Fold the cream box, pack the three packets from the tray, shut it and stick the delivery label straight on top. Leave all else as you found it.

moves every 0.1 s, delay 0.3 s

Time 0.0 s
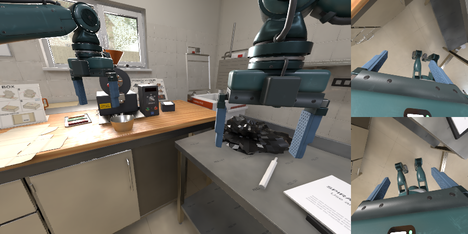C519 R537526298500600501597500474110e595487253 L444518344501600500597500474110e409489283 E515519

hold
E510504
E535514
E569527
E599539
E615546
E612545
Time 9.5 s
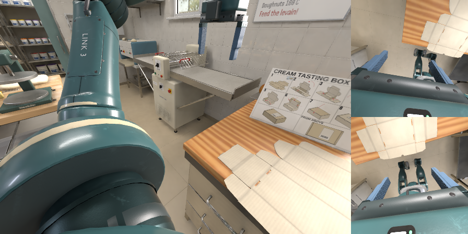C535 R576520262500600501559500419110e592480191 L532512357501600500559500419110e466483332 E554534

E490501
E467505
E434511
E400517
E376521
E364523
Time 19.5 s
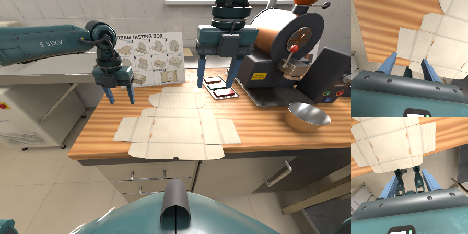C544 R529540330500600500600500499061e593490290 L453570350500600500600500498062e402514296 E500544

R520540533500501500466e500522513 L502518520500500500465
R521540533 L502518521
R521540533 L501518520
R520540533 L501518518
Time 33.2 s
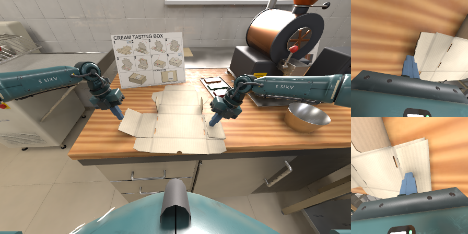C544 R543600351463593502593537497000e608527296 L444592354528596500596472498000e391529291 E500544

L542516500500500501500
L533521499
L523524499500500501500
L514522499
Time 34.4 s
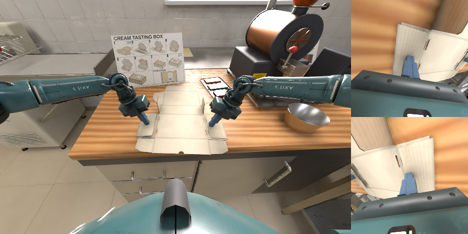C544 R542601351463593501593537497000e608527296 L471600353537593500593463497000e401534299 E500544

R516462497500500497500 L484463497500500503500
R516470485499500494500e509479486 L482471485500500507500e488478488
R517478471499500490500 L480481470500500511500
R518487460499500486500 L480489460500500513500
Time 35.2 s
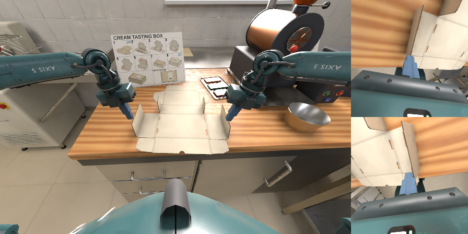C544 R554581337480598501598520497000e615515285 L459581339519598500598481497000e393521291 E500544

R499527490499500494500 L500527491500500506500
R500515495 L500514496
hold
hold
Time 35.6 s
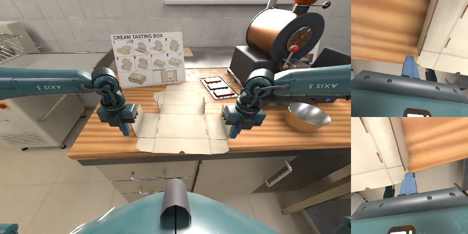C544 R556592326499600500600501497000e615513285 L456593329501600500600499497000e393521290 E500544

hold
R504511498 L508510498
R507521496e508518498 L514520496
R506521496e505518500 L512520497
R500513498e501510502 L507513499
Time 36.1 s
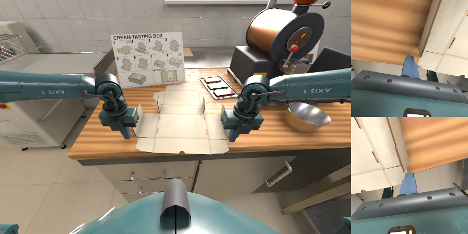C544 R556595326500600500600500497000e614514287 L456595329500600501600500497000e394522291 E500544

R492505500 L505507499500500500500
R487501500 L506502499
R487500501 L500500500
R485499500 L496500500
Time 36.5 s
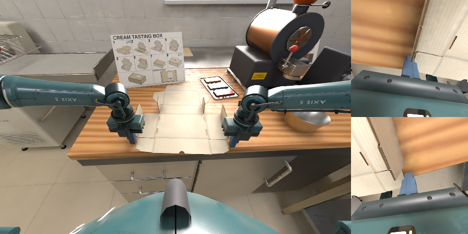C544 R557602324500600499600500497000e615520287 L460602328500600501600500497000e397525295 E500544

R486494500 L498500500
R490489500501500504500 L502500500
R491485501501500511500
R489485501501500517500
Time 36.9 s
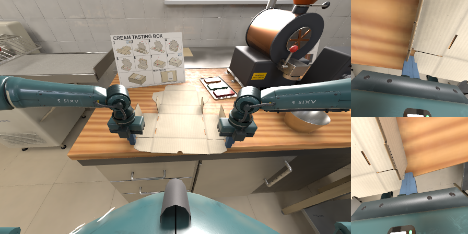C544 R554603325501600500600499497000e612520290 L460603328498600501600502497000e397525295 E500544

R487487501501500519500
R484488501501500520500
R477486501501500520500
R470486501500500519500e505506495
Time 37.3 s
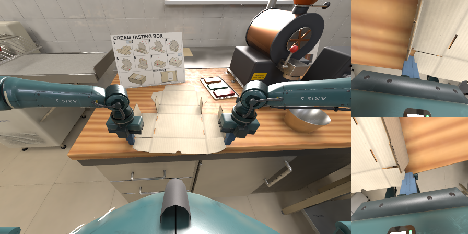C544 R552597325490600500599510496000e617520286 L459603328498600501600502497000e397525295 E500544

R462492501500499513500e492499510
R459499502
R461504501
R466513500500500498500
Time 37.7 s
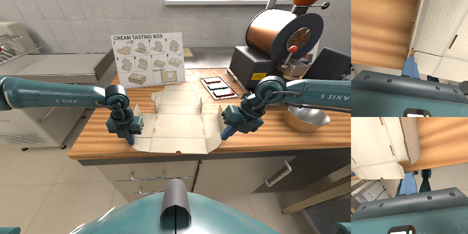C544 R546591325468595502595532497000e622523280 L459603328498600501600502497000e397525295 E500544

R473519500
R480521501
R488519501
R493516500
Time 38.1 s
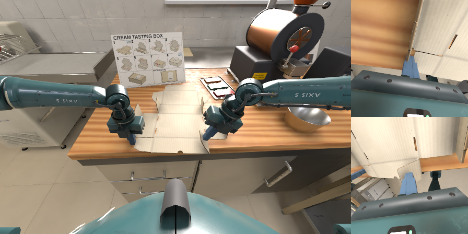C544 R528593325462593501592538497000e612522291 L460603327499600501600501497000e397525295 E500544

R497510500 L502500500
L504500500
hold
L504499500
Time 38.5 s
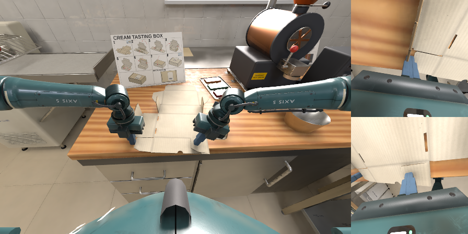C544 R522600326463593501593537497000e607525296 L460603328499600501600501497000e397525295 E500544

L505494500499501498500
L505489500499501496500
L508486500500500489500
L510485500499500483500
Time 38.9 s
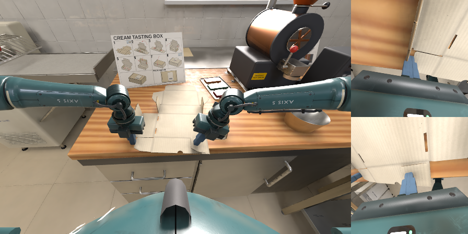C544 R522600326463593502593537497000e607525296 L460603328499600501600501497000e397525295 E500544

L512485500499500480500
L517486499499500479500
L527486499499500480500
L538488499499501483500
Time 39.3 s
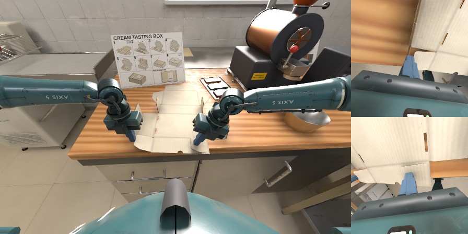C544 R522600326463593502593537497000e607525296 L461598328508600500600492497000e392525291 E500544

L542495499e516499516
L542503499500500498500
L537513499500500501500
L530521500500500502500
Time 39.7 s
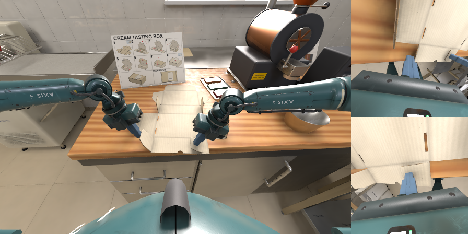C544 R522600326463593502593537497000e607525296 L471591327537593499593463497000e389528288 E500544

L522523500
L515519500
L507511500
L502504501
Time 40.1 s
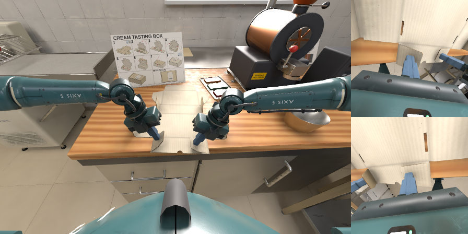C544 R522600326463593502593537497000e607525296 L487595327537593499593463497000e400529298 E500544

L501502500
hold
R499504499499501500500 L501499501500499500540
R501492497497506500500e501493498 L498487507498494500540
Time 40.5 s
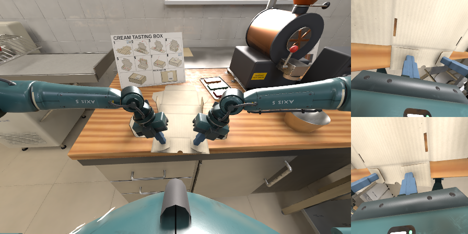C544 R522600326463593502593537497000e607525296 L491600327537593499593463497000e403531300 E500544

R502480494495511500500e504485494 L495475514496488501540
R500476490495514498500 L496477519495484502540
R497482485495516496500 L500488520495483504540
R494490483495517495500 L502496521495483505534
R493495481495517494500 L502499520495482505500e516492508
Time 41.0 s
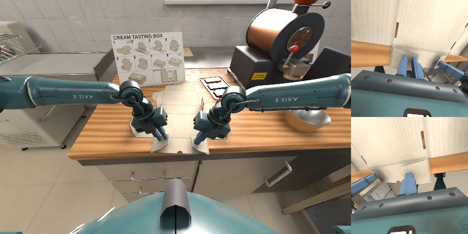C544 R522596324463593501592537488000e608522295 L490595329536593500593464506017e403528300 E500544

R492496480495516494500 L502498520495482504500e517493508
R492496481495516494500 L502498521495482504500e518494508
R492497482495517494500 L502499520495482505500
R490498483495517494500 L502500519496483505500
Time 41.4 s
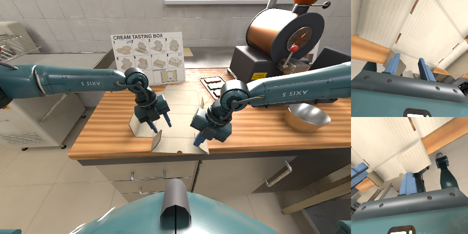C544 R520591317470595503588529463000e604515295 L491591338530595500590471533053e409525303 E500544

R488499486495517494500 L502501516496483505500
R485500490496517495500 L501502515497482505500
R482502495497517496500 L499504513498482505500
R479504499498518496500e468492510 L498505512498482505500
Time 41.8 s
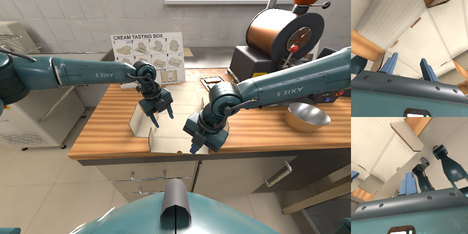C544 R516589310479598502578518441000e597509298 L492591346524597500579480557060e417523306 E500544

R477505502498518496500e466494510 L498506511498482505500
R477505503498518497500e468496508 L499506509498482505500
R477506503498518497500 L498507508498482505500
R477506503499518497500 L498508508499482505500
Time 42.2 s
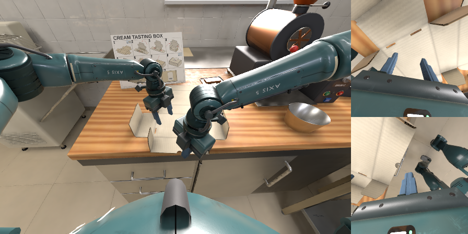C544 R509590307486599502561510422000e584505303 L492592352516599501562489578060e423522308 E500544

R477505503499517497500 L497508508499482506500
R477505503499518497500 L497508507499482506500
R477506504499518497500 L498508507499482505500
R477506503498518497500 L498509507499483505500
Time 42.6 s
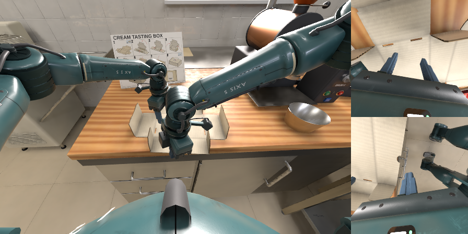C544 R499592308492600502538505408000e570504306 L491595356509600501540495592060e429522310 E500544

R477505503498518497500 L499511504499487503500
R478505503499516497500 L500512501500492501500
R486503502500510498500 L499513500500495500500
R495501500 L500513500500496500500
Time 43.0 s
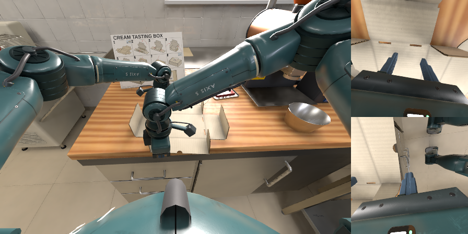C544 R489595309497600501513501401000e557506307 L490599359501600500514500599060e435524311 E500544

hold
L499511500
hold
hold
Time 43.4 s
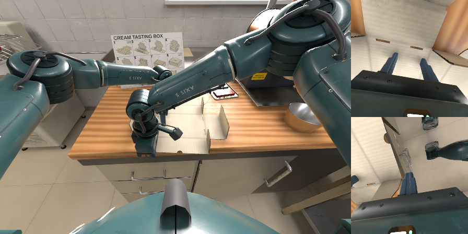C544 R483596310500600500497500400000e549508308 L490602360500600500505500600060e437526312 E500544

hold
hold
R501501504
hold
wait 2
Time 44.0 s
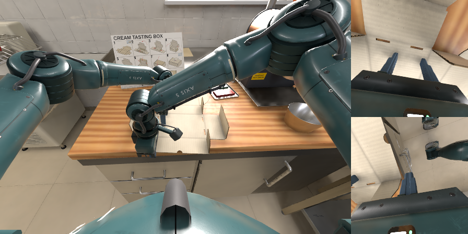C544 R483596310500600501497501400000e549508308 L490602360500600501504499600060e436526312 E500544

R497510507
R495519511
R496520511
R498514509
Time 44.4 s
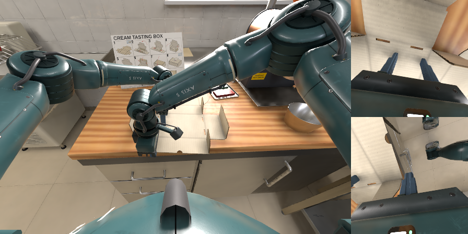C544 R483596311500600501497501400000e550508308 L490602360500600501504499600060e436526312 E500544

R500507509
R500502510500501500500
R501501509
R501500508
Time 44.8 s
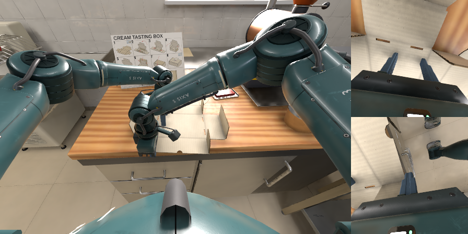C544 R481603315500600500497500400000e547513309 L490602360500600501504499600060e436526312 E500544

R501496507
R501490507502500500500
R501486509507500500500
R501485510513500500500
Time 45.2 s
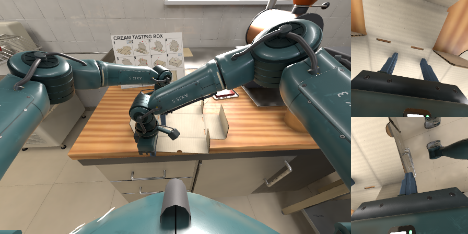C544 R481603316500600500496500400000e547514310 L490602361501600501504499600060e437526312 E500544

R501484512517500502500e496469488
R501484515518499505500
R502484517518498507500
R502486518517498509500
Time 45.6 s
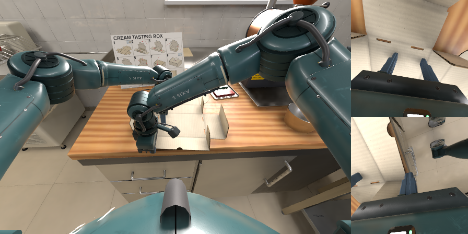C544 R481600317500600505497505400000e547509308 L490602361501600501504499600060e437526312 E500544

R502488519516497511500
R503491520515495512500
R503492520513494512500
R503492519512494512500
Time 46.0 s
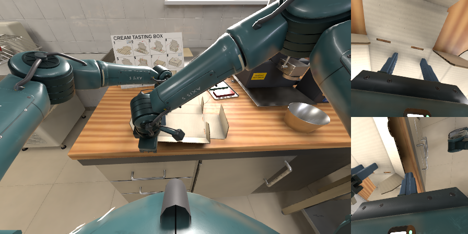C544 R481592321490594532497532405000e548498303 L490602361501600501504499600060e437526312 E500544

R502492518510494512500
R502491517507494512500
R502489516504495509500
R501488514502497506500e515498498
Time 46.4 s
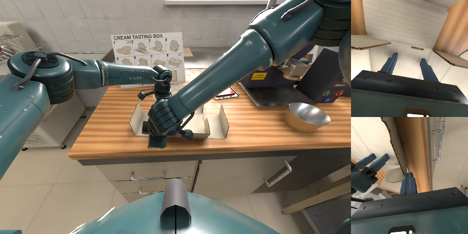C544 R482589327472584546498547412000e556495302 L490602361501600501504499600060e437526312 E500544

R500493510e506497498
R500500506
R501506504
R501508504
